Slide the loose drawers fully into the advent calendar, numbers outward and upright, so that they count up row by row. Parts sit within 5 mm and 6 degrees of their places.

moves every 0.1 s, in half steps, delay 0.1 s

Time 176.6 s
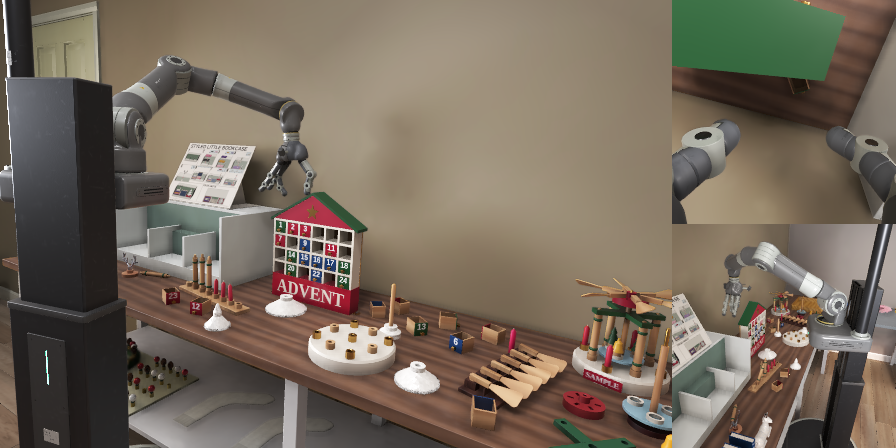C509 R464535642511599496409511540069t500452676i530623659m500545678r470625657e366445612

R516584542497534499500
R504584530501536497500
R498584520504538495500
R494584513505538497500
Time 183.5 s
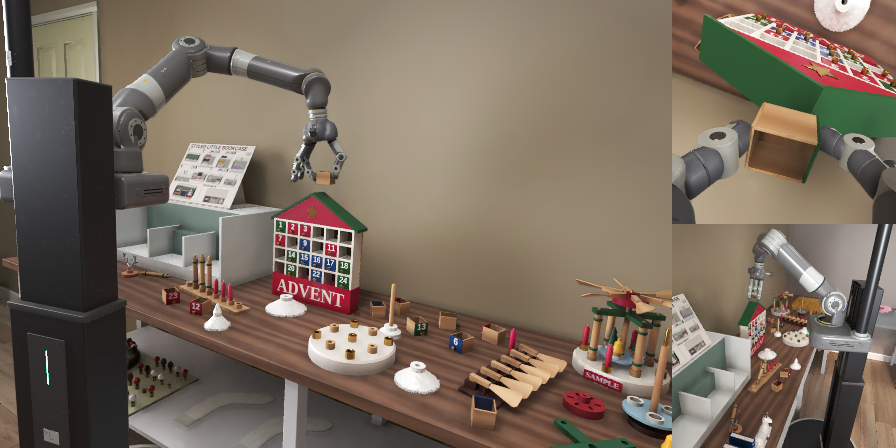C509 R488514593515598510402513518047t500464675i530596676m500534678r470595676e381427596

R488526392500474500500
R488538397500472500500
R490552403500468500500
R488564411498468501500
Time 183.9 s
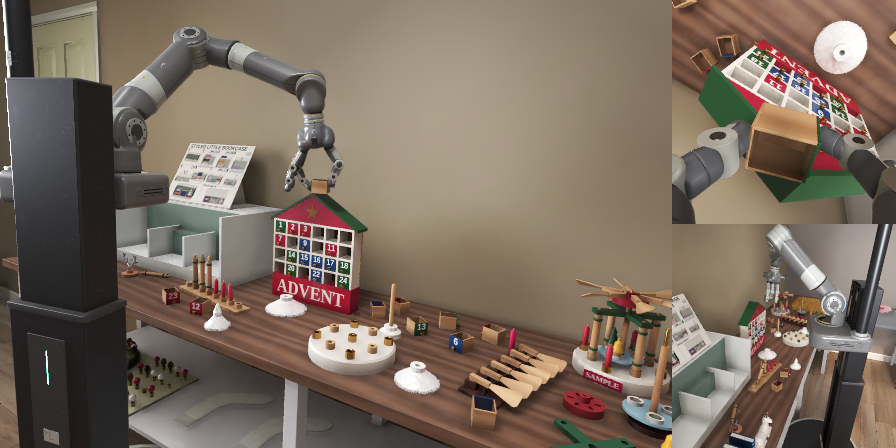C509 R486522573513598513401513499047t500464675i530596676m500534678r470595676e387423590

R488576420498468501500e550518493
R489586432498466501500
R490592442497468499500
R492596449497468499500
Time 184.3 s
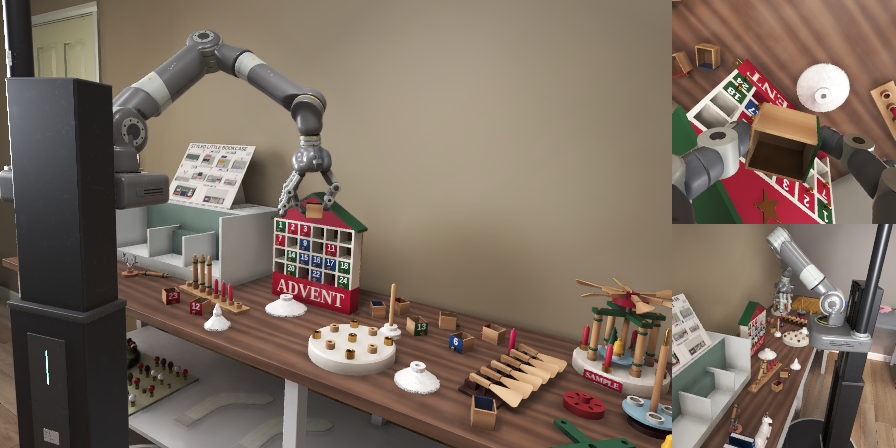C509 R484543556508599515405512471047t500464675i530596676m500534678r470595676e399428588

R491600454497470499500
R491602459497472499500
R492604465497476499500e556560503
R493604469496478498500e554566504
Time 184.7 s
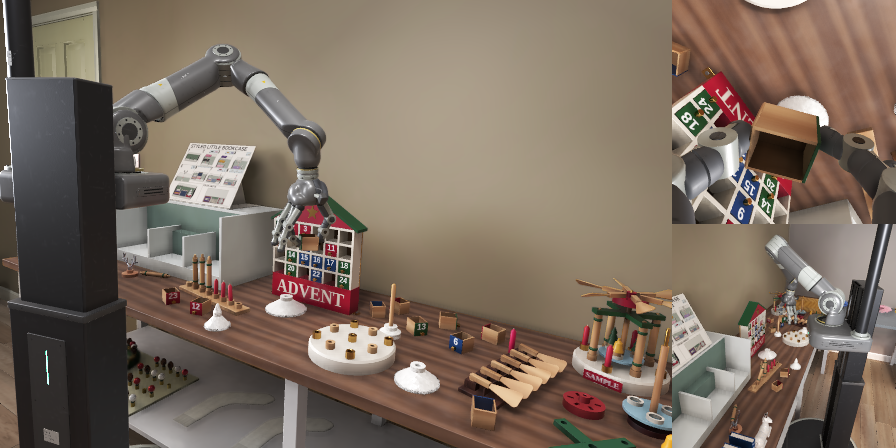C509 R482564548505599515412511454047t500464675i530596676m500534678r470595676e413439587

R495606473498480497500e552568501
R494606475499484498500e552572496
R495608480499488498500
R497608483499490498500
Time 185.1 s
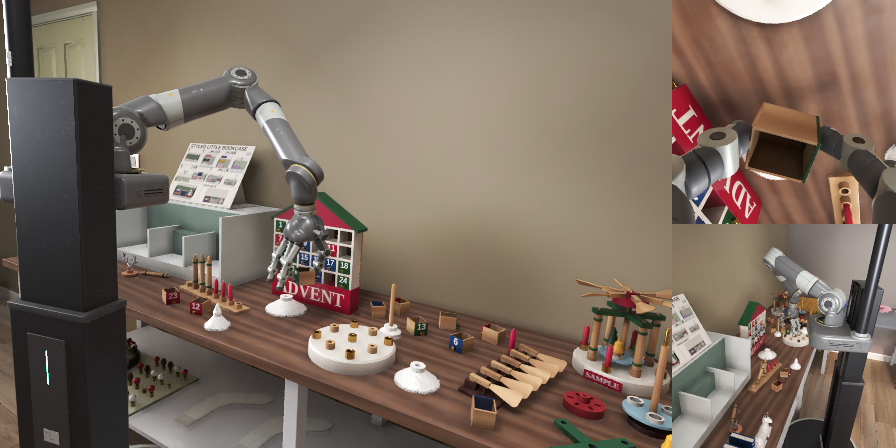C509 R481587543504599515419512443047t500464675i530596676m500534678r470595676e425455587

R497606488499492498500
R498600492500494500500
R498584497
R499564498499498498500
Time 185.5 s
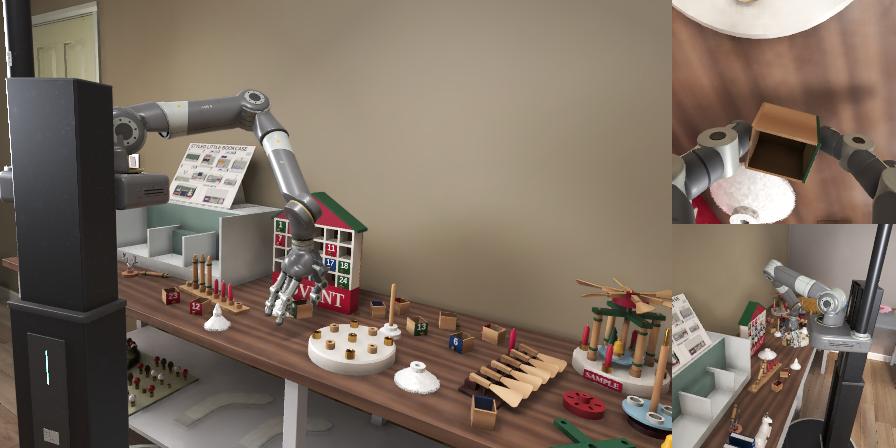C509 R480611541503599515422512439047t500464675i530596676m500534678r470595676e433471584

R500544500
R498530501
R500514500
hold
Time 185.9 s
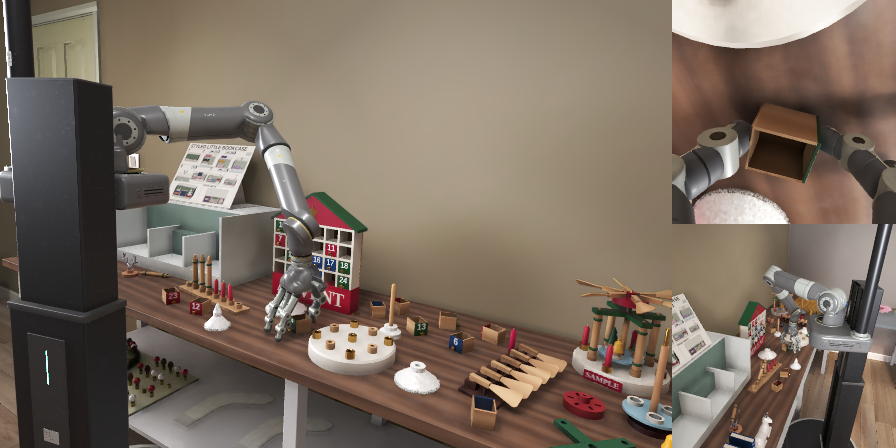C509 R480617541504599514422512438047t500464675i530596676m500534678r470595676e434477584

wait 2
R500500500t500524493i500499500m500461485
Rt500509498m500484496
Rt500499500i500501500m500501500
Rt500498500i500501500m500502500
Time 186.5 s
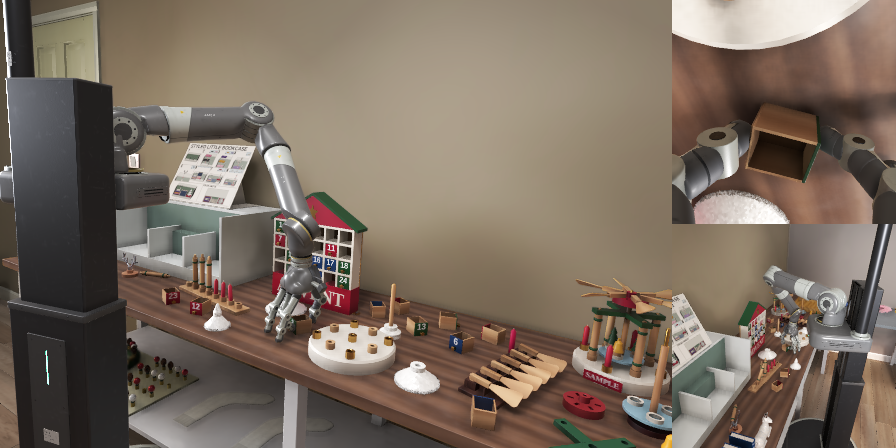C509 R480617541504599514422512438051t500462676i530596676m500537678r470595676e434477584

Rt500497500m500502500
Rt500496500m500503500
Rt500492500i500513493m500507500r500513493
Ri500519489r500517491
Rt500495500i500522486m500504500r500520487
Ri500515489r500516489
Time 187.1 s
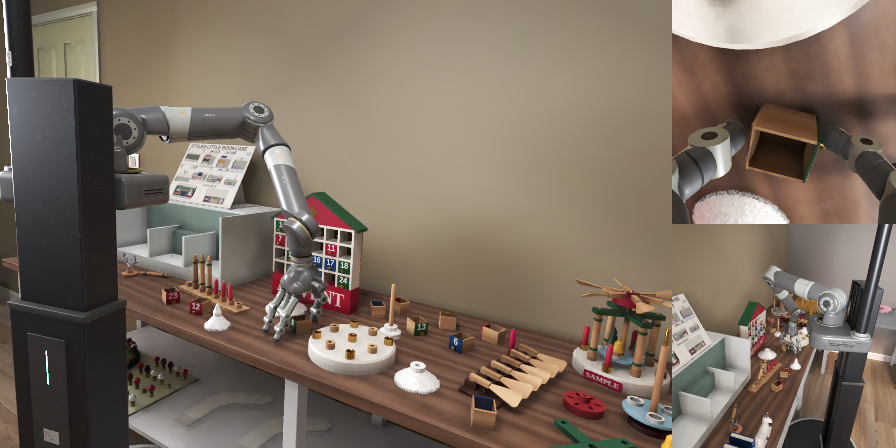C509 R480617541504599514422512438065t500455675i530613666m500543678r470611668e434477584

Ri500510492r500513490
Ri500506495
Ri500504497r500503497
Rr500503498
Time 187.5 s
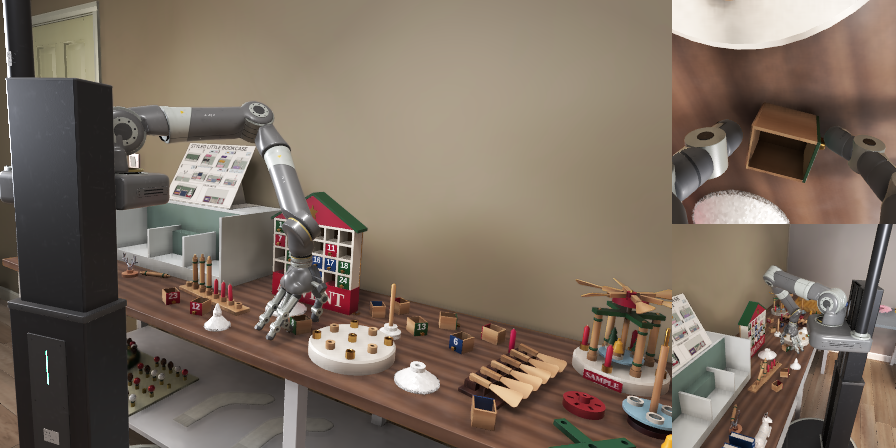C509 R480617541504599514422512438066t500454675i530624658m500543678r470622659e434477584

Rr500503497
R500498500t500503501m500497500
R499480498500502500500t500504500m500493499r500500499
R497456495t500502500m500498500r500501500e490470506
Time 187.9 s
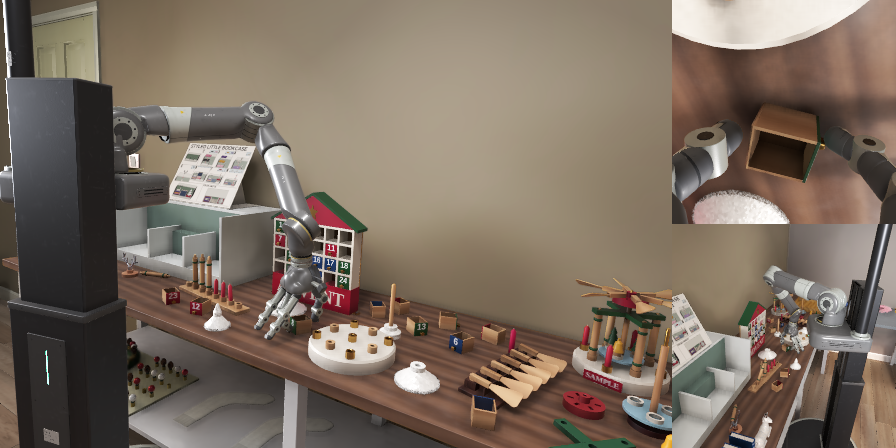C509 R480615541504599514422512439061t500456676i530625657m500541678r470624657e434475584

R495430491501506502500t500501500e484450505
R493414488502512503500e483434499
R487416487503522505500
R485428488506528506500
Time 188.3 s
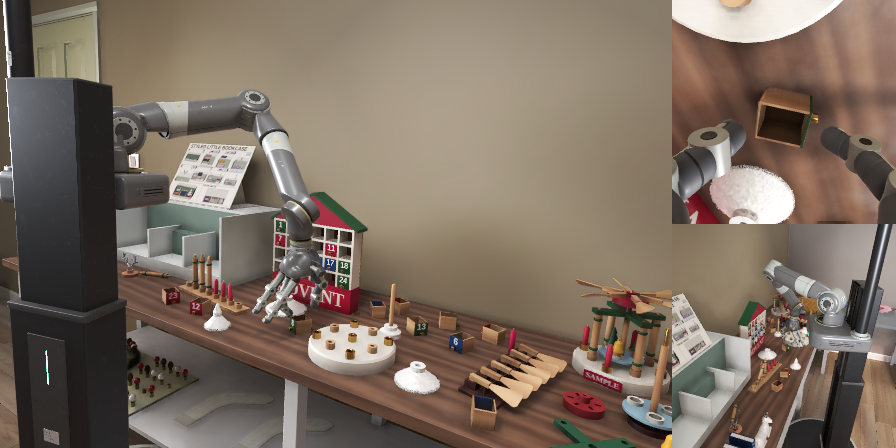C509 R479598539504599515416511447060t500457676i530624657m500541678r470625656e430462584

R487450490506530506500
R488470491506530506500
R487480494506530506500
R484482493509534506500
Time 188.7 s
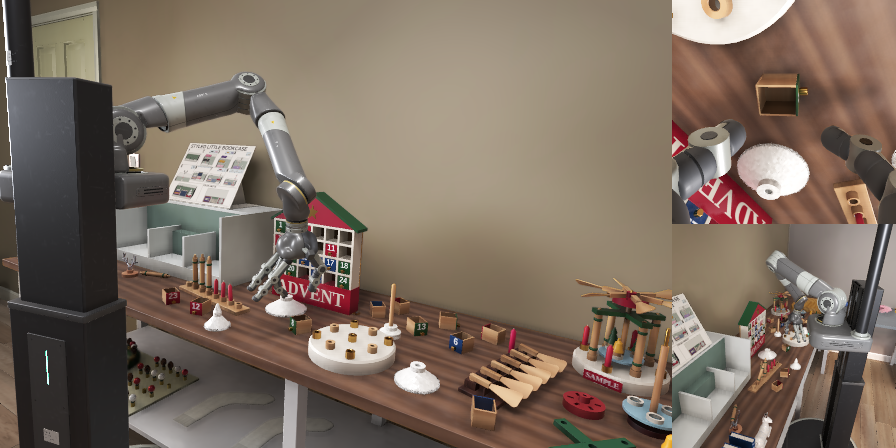C509 R476590537504598519406510468060t500457676i530624657m500541678r470625657e429454580

R484484493509536506500
R486488492510536505500
R487490494512534504500
R487492494511534503500
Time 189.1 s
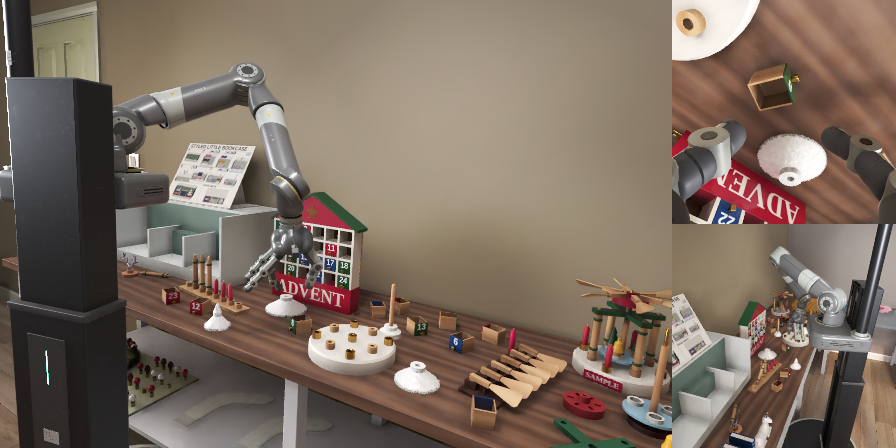C509 R472587535506597525400508496060t500457676i530624657m500541678r470625657e430448575

R487494494513534502500
R486498497514534501500
R488500496514534501500e510490470
R488502496514534501500e511494472
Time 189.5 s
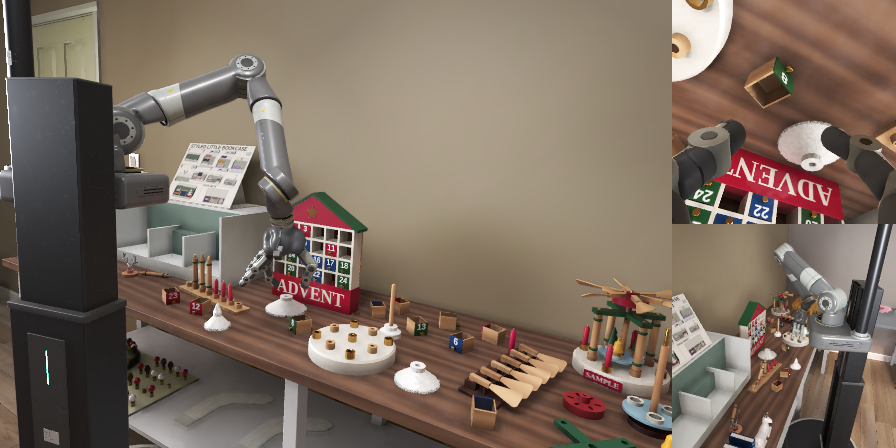C509 R470586535513594532403506523060t500457676i530624657m500541678r470625657e432445568

R488504496515534498500
R489506497515534498500
R489508497514534496500
R489512497514534496500
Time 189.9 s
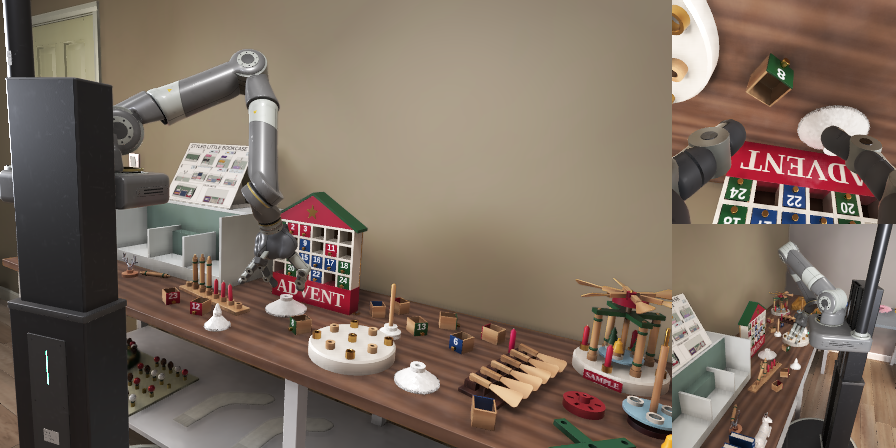C509 R468588534524590537413504549060t500457676i530624657m500541678r470625657e435443561

R489514497513534494500
R492514498511532495500
R494518499510528494500
R497522502509524495500
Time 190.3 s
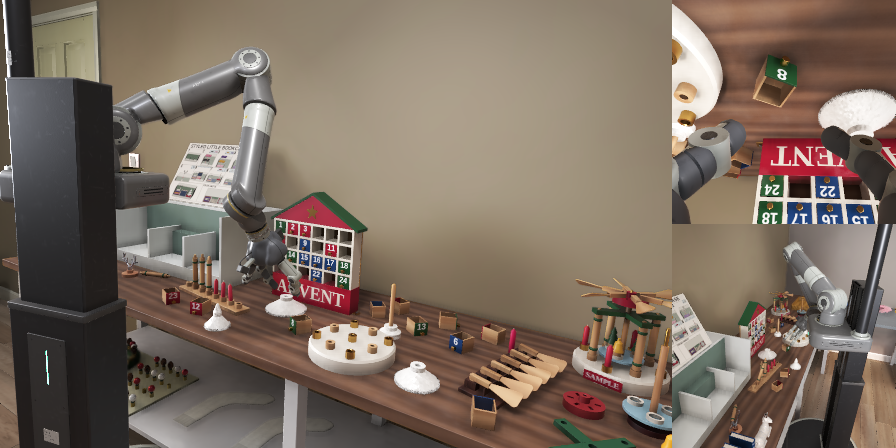C509 R466591534537585537427501569060t500457676i530624657m500541678r470625657e438445555

R501532506507522496500
R506542510507520496500
R512544512505514497500
R511536510
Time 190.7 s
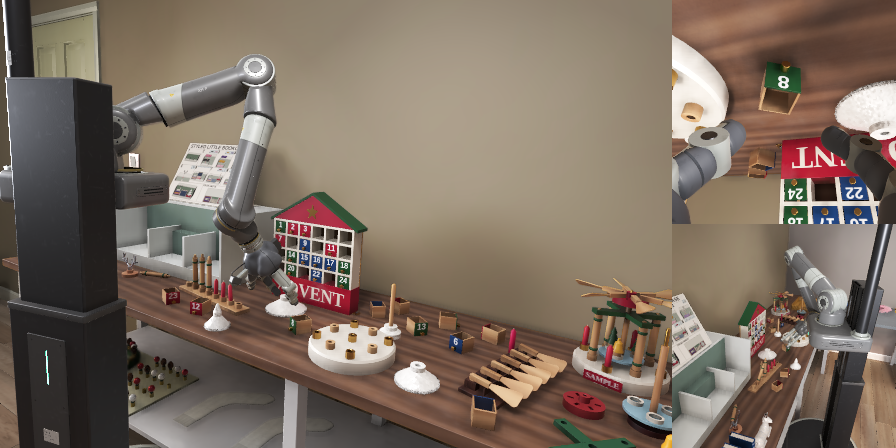C509 R468599536545582535438500579060t500457676i530624657m500541678r470625657e443453552

R507520507
hold
R500500500
hold
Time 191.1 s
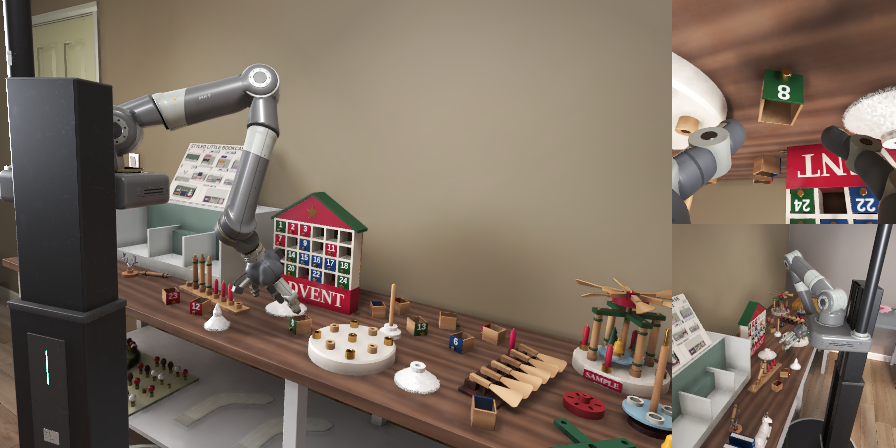C509 R469602536545582536438500579060t500457676i530624657m500541678r470625657e444455553

R500502500
R508518505
R516538511499498498500m500499500
R521548515t500504500i500499500m500494499r500498502
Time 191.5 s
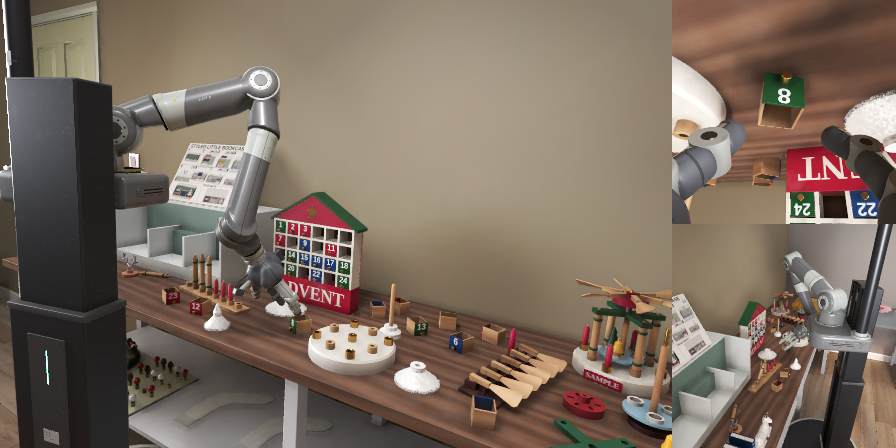C509 R471608538545582536438500578060t500457676i530624657m500540678r470625657e445459553

R521548515500498500500t500502500i500500499m500497500r500500501
R516540511t500506499i500499500m500492498r500499501
R512530509t500501500i500502499m500501500r500500499
R506516506
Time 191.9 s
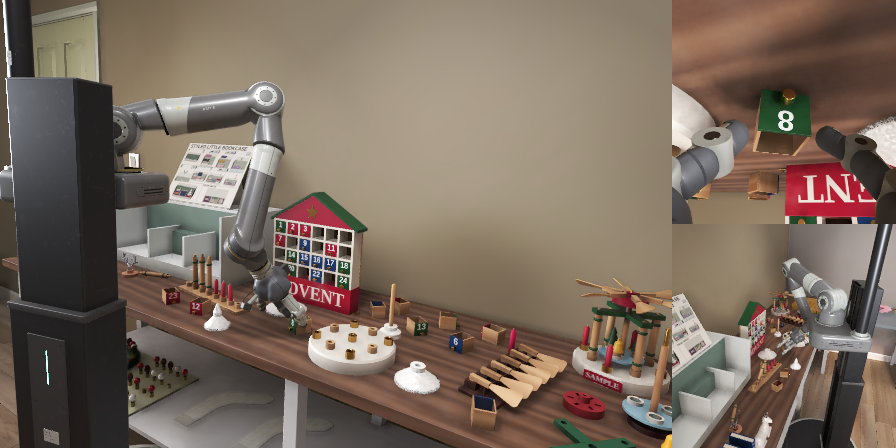C509 R475615540545582536437500578050t500461675i530624657m500535677r470622659e447468554

R501506502m500503501r500504496
Rr500505496
Rt500503500m500497500
Rt500512500m500489500r500503497
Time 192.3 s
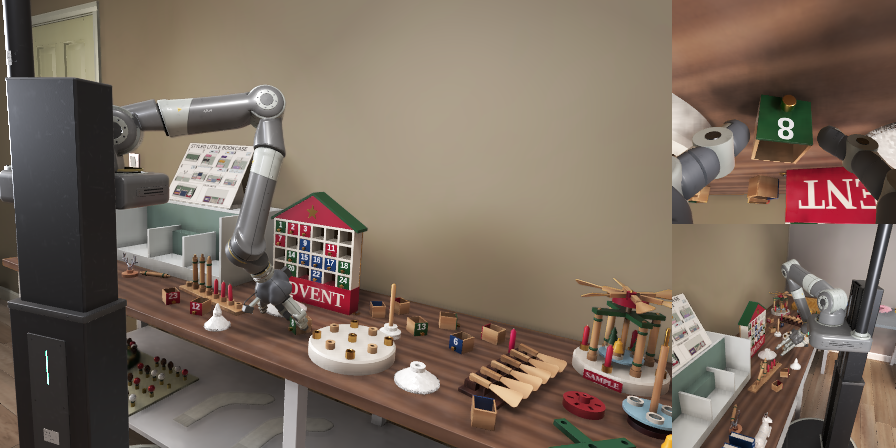C509 R475616540545582536437500578051t500461676i530625657m500536678r470624658e448469555

Rm500488500
Rt500512500m500488500
Rt500503499m500494498
Rt500514495i500496503m500476491r500495504
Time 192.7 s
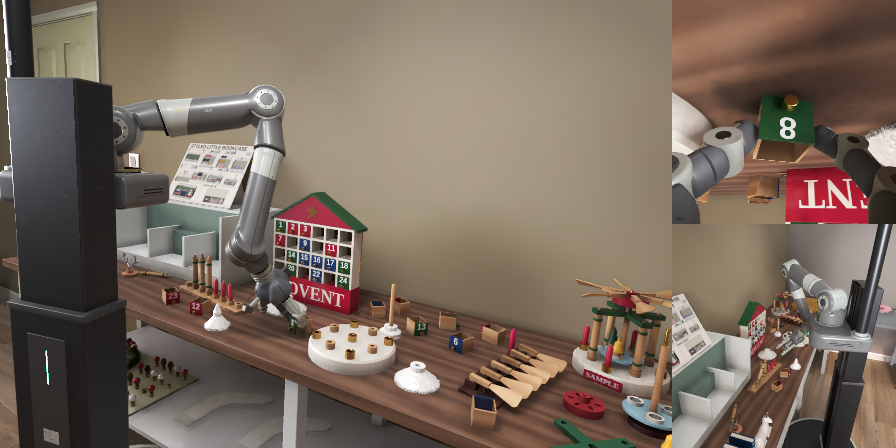C509 R475616540545582536437500578040t500468677i530625657m500531679r470624657e448468555

Rt500525490i500493506m500460482r500493506
Rt500530488i500493506m500456479r500492506
Rt500531488i500492506m500455479r500492506
Ri500492506r500492506
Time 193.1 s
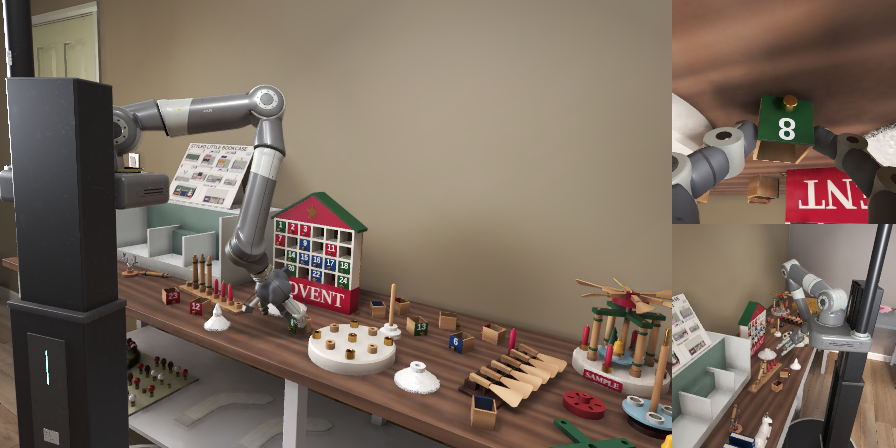C509 R475616540545582536437500578037t500469676i530615665m500529677r470615665e448469555

Ri500492506r500492505
Ri500492505r500492505
Ri500492505r500492505
R500498500i500493504r500492505
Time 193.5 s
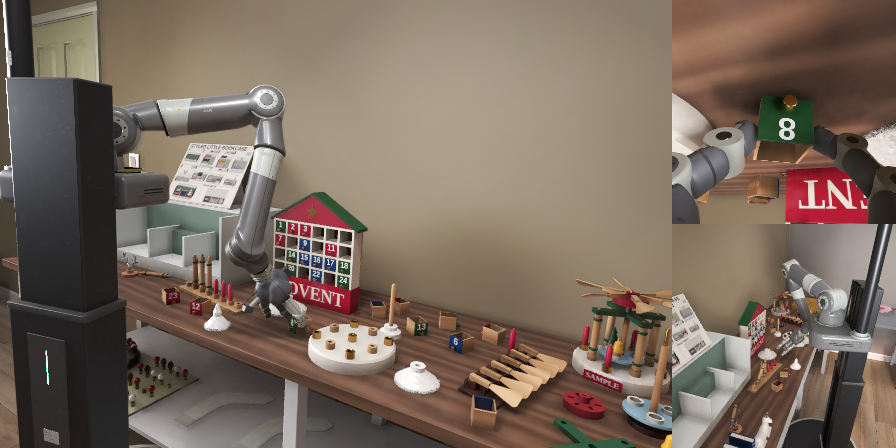C509 R475616540545582536437500578037t500469676i530606671m500529677r470605671e448469555

R499482503499498498500i500493504r500492505
R499462506i500494503r500492504
R493442519500492500500
R488430533501484502500i500496502
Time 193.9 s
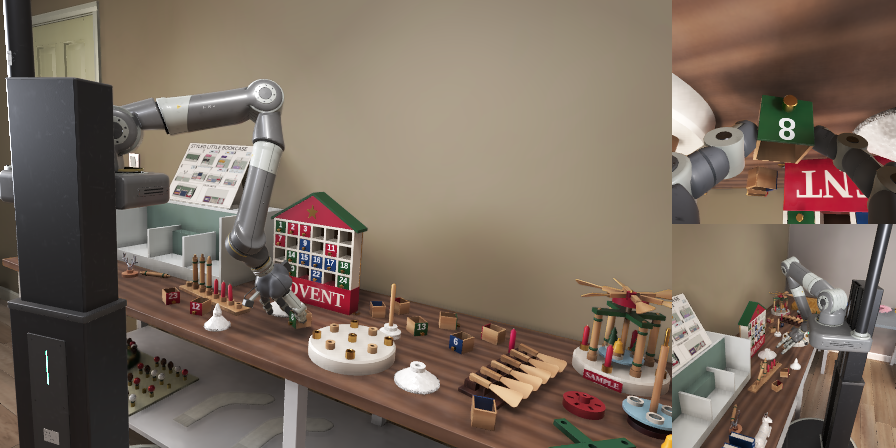C509 R474606543543582538434501575037t500469676i530599674m500529677r470596676e445461556

R481428549499478503500
R475430562498474501500t500530488i500496501r500498501
R470434573500474500500
R468438574500476500500
